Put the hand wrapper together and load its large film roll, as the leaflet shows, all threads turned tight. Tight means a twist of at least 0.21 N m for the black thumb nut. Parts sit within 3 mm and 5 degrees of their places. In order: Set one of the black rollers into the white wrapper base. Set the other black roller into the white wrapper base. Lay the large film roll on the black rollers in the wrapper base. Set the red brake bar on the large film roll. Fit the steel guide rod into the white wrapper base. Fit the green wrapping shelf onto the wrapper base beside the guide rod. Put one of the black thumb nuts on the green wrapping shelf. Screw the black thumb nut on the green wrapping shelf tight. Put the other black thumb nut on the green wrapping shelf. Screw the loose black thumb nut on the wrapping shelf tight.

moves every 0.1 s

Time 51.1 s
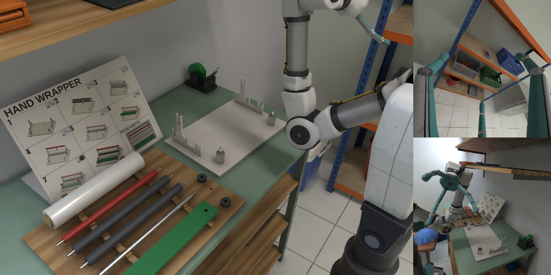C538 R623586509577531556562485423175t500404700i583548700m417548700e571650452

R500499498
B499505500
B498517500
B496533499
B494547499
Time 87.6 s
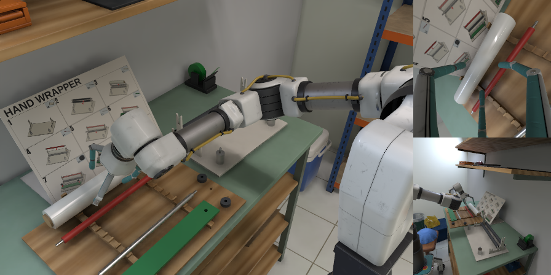C538 R434671419458584534565555447091t500448699i545526700m455526699e540620444

R487524509
R486526509500499500500
R487525508
R489522507
R492515505
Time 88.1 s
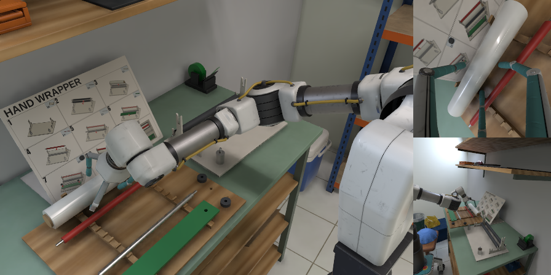C538 R429681422458584534566554448091t500448699i545526700m455526699e540623442

R495508503
R498503501
hold
hold
hold
Rt500513500i490494500m511494500
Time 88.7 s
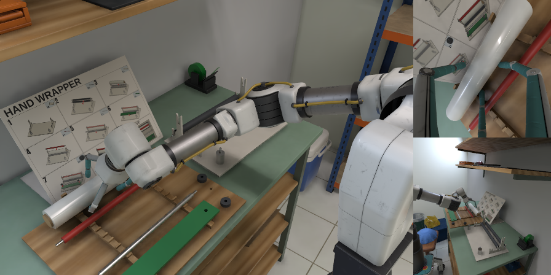C538 R428683423457584534566554448091t500448699i545526700m455526699e540624441

hold
Rt500518498
Rt500518497i494496499m505496500
Ri491493499m507494500
Ri489490498m509490499
Ri487486498m511486498
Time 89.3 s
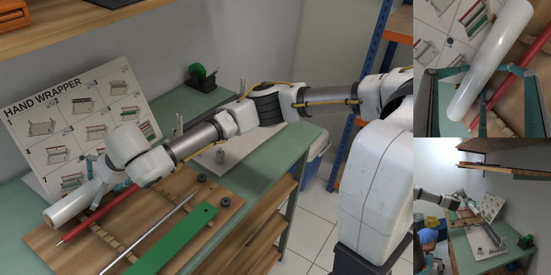C538 R428683423457584534565555448072t500460699i536524700m464523700e540624441

Ri488484498m511483498
Ri489483497m510482497
hold
hold
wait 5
R500491500
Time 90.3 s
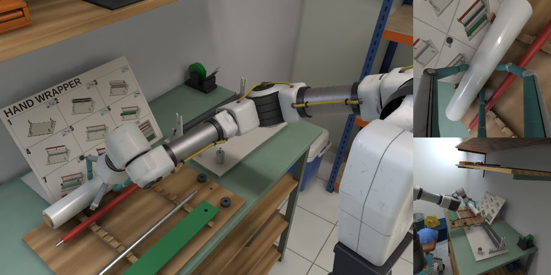C538 R428683423457584534566554448070t500458699i535521700m464520700e540624441

R500482500
R500470500
R502459500
R506448504500501499500
R511441509
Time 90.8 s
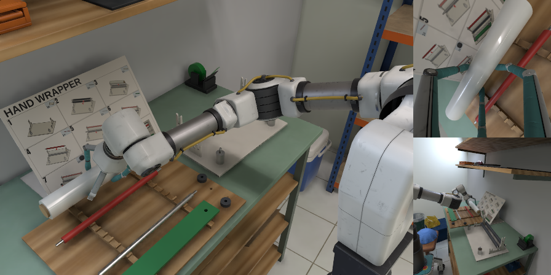C538 R428672424458584534566554447070t500458699i535521700m464520700e539619444

R519439519499501498500
R528444528498501498500
R536455539498501498500
R542467546498501497500
R546480550498501497500
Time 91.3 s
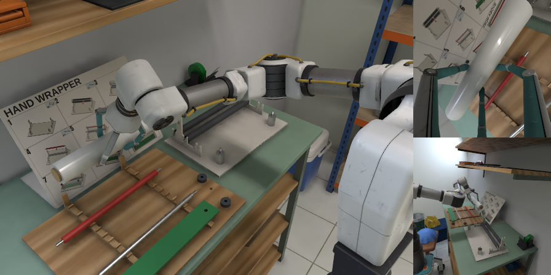C538 R439653436460586532566551445070t500458699i535521700m464520700e546611456

R548488552498501497500
R549493553498501497500
R549496553498501497500
R549497553498501497500
R549497552498501497500
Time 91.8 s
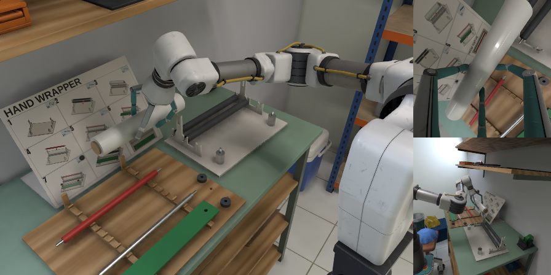C538 R458650458464588530568547443070t500458699i535521700m464520700e565611471

R549497552498501497500
R549497552498501497500
R548497552498501497500
R549497552498502497500
R549496553498502497500
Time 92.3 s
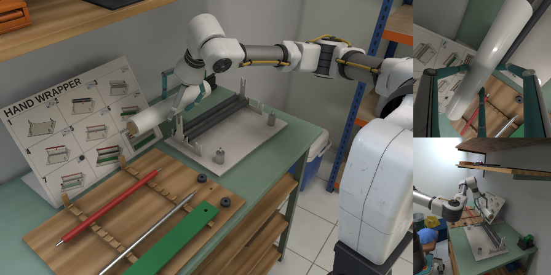C538 R478650479468591527569542441070t500457699i535521700m464520700e587610481

R549496552498502497500
R548496552498501497500
R548497551498501497500
R545496549499501497500
R541497544499501498500
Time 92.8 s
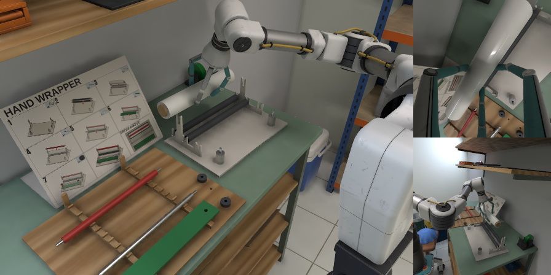C538 R498650501472593525569537438070t500457699i535521700m464520700e606607485

R534496537499501498500
R528497529
R518497518
R511497510
hold
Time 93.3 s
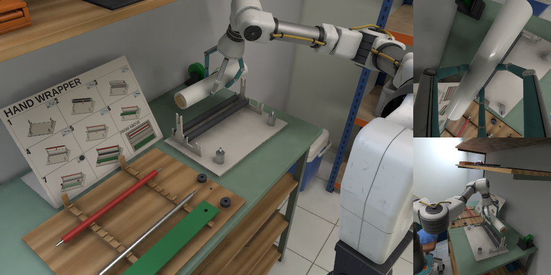C538 R508650513474594524569535437070t500457699i535521700m464520700e615605486

hold
R500497498500500500500
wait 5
R500497497
hold
hold
hold
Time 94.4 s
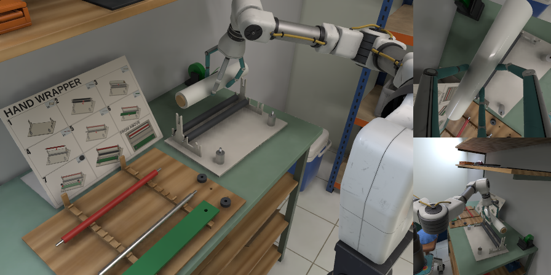C538 R508650513474594523569535437070t500457699i535521700m464520700e615605486

R501505498500499500500
R501514498499499500500
R502526498
R501534498
R501539498
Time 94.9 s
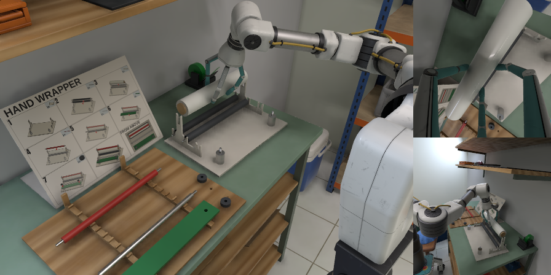C538 R509659513474594522570534437070t500457699i535521700m464520700e617608485

R500539498
R500534498
R500528498
R501523498
R501518498
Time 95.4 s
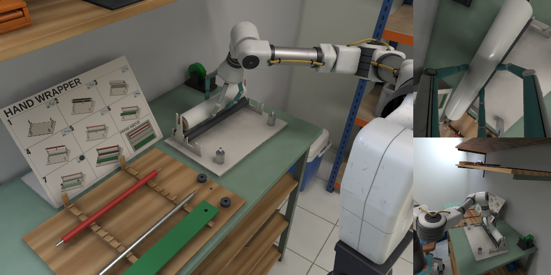C538 R509673513474594522570534437070t500457699i535521700m464520700e618613483

R501513498
R500507498
hold
hold
hold
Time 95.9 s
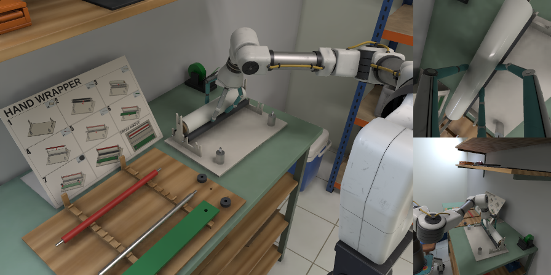C538 R509676513474594522570534437070t500457699i535520700m464520700e618615483

hold
R500499498t500509499i499500500m501500500
R500499498501500501500t500501500i500501500m500501500
R501499498t500499500i501500500m499500500
R502498498502500501500t500498500i501499500m499499500
R503492497t500498500i502500500m498500500
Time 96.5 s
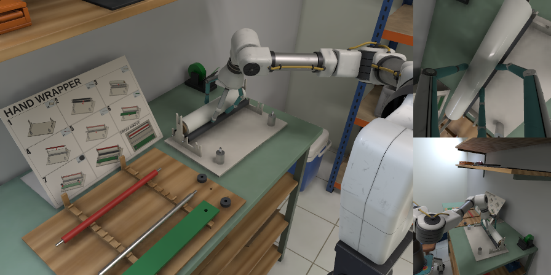C538 R509676513473593523570536438074t500454699i536522700m463521700e619615483

R504485495501500501500t500498500i503501500m497501500
R506474490t500492500i509504500m492504500
R506466484t500492500i509505500m491505500
R499463472501499501500m494504499
R490466459501499501500
